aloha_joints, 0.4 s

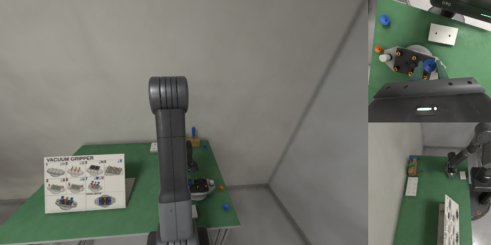R joints -2 33 115 -6 47 166, 358 -72 959, -24 -9 -97, -34 94 0, 32. Torso joints 533. Base. Camera -78 -8 1601, 87 -7 -49, -8 -100 0
[-0.033, 0.574, 1.999, -0.107, 0.819, 2.906, 0.30, 0.533, 0.000, 0.000, 0.000]

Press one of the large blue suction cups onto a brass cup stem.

[-0.033, 0.598, 2.004, -0.110, 0.790, 2.910, 0.20, 0.533, 0.000, 0.000, 0.000]
